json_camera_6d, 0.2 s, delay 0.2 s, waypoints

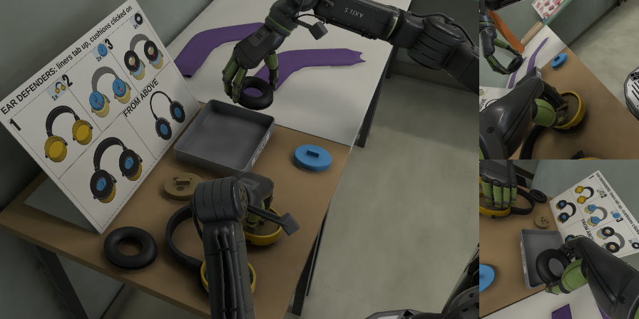R 33 -151 1019, 0 69 72, -91 31 -29, 76, tips 15 4 126, 21 94 126, 4 95 126, -13 91 122, -27 92 108. L 34 110 889, 3 62 79, -41 73 -55, 9, tips 16 -34 124, 21 -58 126, 4 -58 126, -12 -58 121, -28 -59 109. Camera 760, 1 -69 -72
{"right": {"position": [0.033, -0.151, 1.019], "rotation": [0.421, 0.655, -0.628, -0.907, 0.307, -0.289], "gripper": 0.076, "thumb": [0.015, 0.004, 0.126], "index": [0.021, 0.094, 0.126], "middle": [0.004, 0.095, 0.126], "ring": [-0.013, 0.091, 0.122], "little": [-0.027, 0.092, 0.108]}, "left": {"position": [0.034, 0.110, 0.889], "rotation": [0.912, 0.307, -0.272, -0.409, 0.726, -0.553], "gripper": 0.009, "thumb": [0.016, -0.034, 0.124], "index": [0.021, -0.058, 0.126], "middle": [0.004, -0.058, 0.126], "ring": [-0.012, -0.058, 0.121], "little": [-0.028, -0.059, 0.109]}}

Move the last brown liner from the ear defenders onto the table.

{"right": {"position": [0.033, -0.151, 1.020], "rotation": [0.427, 0.650, -0.629, -0.904, 0.309, -0.294], "gripper": 0.061, "thumb": [0.016, 0.042, 0.122], "index": [0.020, 0.069, 0.126], "middle": [0.006, 0.083, 0.126], "ring": [-0.012, 0.087, 0.122], "little": [-0.027, 0.094, 0.107]}, "left": {"position": [0.034, 0.093, 0.873], "rotation": [0.906, 0.318, -0.281, -0.423, 0.720, -0.549], "gripper": 0.000, "thumb": [0.018, -0.058, 0.115], "index": [0.020, -0.044, 0.120], "middle": [0.004, -0.050, 0.122], "ring": [-0.012, -0.054, 0.121], "little": [-0.028, -0.056, 0.109]}}
